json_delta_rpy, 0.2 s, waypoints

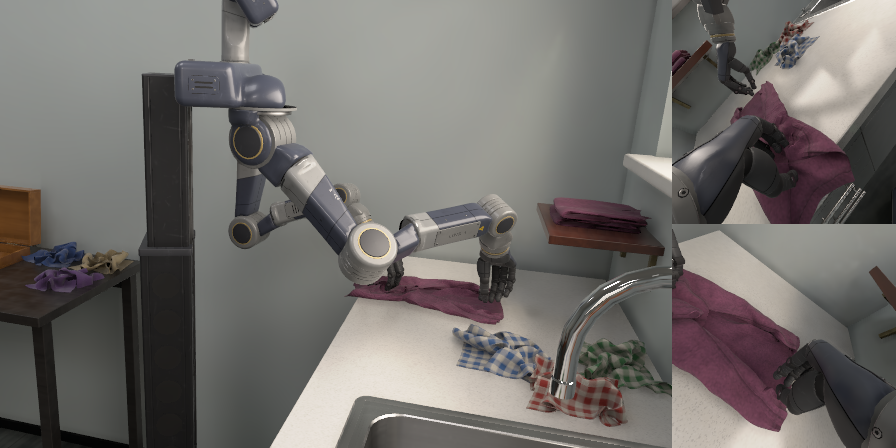R 594 -183 954, -3 -5 -100, 56 82 -6, 4, tips 13 39 122, 24 58 128, 2 57 126, -13 57 122, -29 60 110. L 386 -26 929, 5 -4 -100, -71 70 -6, 36, tips 15 -22 124, 21 -74 125, 4 -73 125, -12 -68 122, -28 -70 109. Base. Camera 12 -1367 1442, 18 95 -25, 98 -18 5

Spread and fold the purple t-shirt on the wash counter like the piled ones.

{"right": {"position": {"x": -3.8, "y": -10.6, "z": 5.4}, "rotation": {"roll": 0.0, "pitch": -0.2, "yaw": -0.2}, "grip": 0.39, "thumb": {"thumb_x": -1.5, "thumb_y": -18.5, "thumb_z": -0.2}, "index": {"index_x": 0.2, "index_y": 13.4, "index_z": 0.6}, "middle": {"middle_x": 0.3, "middle_y": 14.4, "middle_z": 0.4}, "ring": {"ring_x": 0.0, "ring_y": 12.9, "ring_z": 0.4}, "little": {"little_x": 1.1, "little_y": 12.3, "little_z": -1.1}}, "left": {"position": {"x": -0.2, "y": 0.4, "z": -2.8}, "rotation": {"roll": 0.4, "pitch": 0.3, "yaw": -0.2}, "grip": 0.36, "thumb": {"thumb_x": 0.2, "thumb_y": -0.6, "thumb_z": 0.0}, "index": {"index_x": 0.1, "index_y": 1.0, "index_z": -0.5}, "middle": {"middle_x": 0.0, "middle_y": -0.5, "middle_z": 0.0}, "ring": {"ring_x": 0.0, "ring_y": -0.4, "ring_z": 0.0}, "little": {"little_x": 0.1, "little_y": -0.3, "little_z": 0.0}}, "base": {"forward": -0.1, "left": 0.0, "turn_left": 0.0}}
